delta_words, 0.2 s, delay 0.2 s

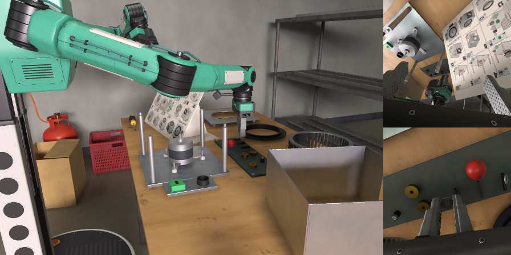R 176 359 1046, 0 100 -1, -12 1 99, 18. L -171 96 1267, 33 88 -35, 52 14 84, 110. Base. Camera 439, -1 30 95, 100 3 0

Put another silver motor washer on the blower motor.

R left 63 up 25 near 65 cw 17 close 1 L near 1 tipaway 0 B500500500
